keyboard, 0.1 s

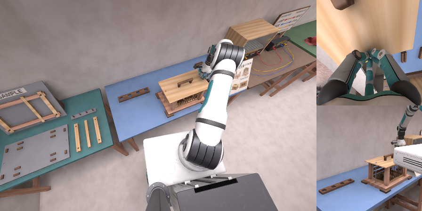R 379 783 727, 0 100 1, 76 -1 65, 8, tips 0 -7 146, 10 -3 147, 9 11 145, -8 13 146, -10 -2 148. Base. Camera 1004, 0 87 50, 100 0 0

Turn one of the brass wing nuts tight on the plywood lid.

> w1 e10 x8 middle 0 1 1
